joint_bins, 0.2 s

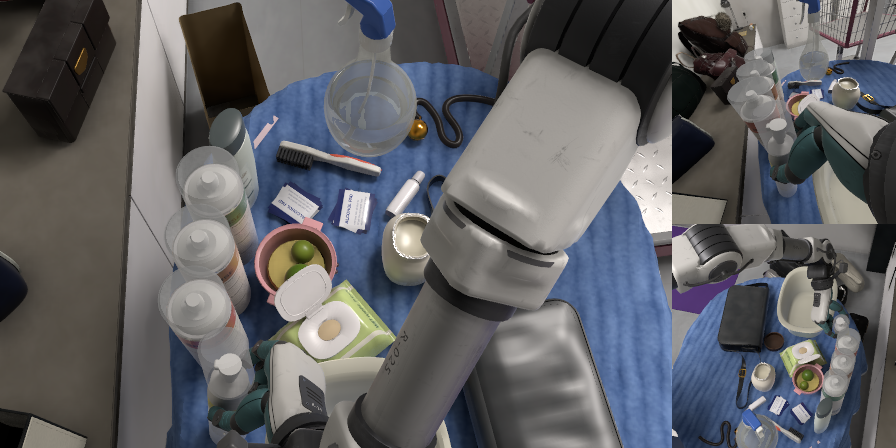R joints 50 88 12 45 -53 77 -155, 646 -714 126, -16 -65 -74, -86 46 -21, 23, tips 15 19 124, 15 71 125, 6 43 66, -10 41 57. Camera 799 -630 880, -38 5 -92, 14 99 0

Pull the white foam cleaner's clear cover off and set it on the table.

128 128 128 128 128 130 126 23 128 128 128 128 128 128 128 128 127 128 128 128
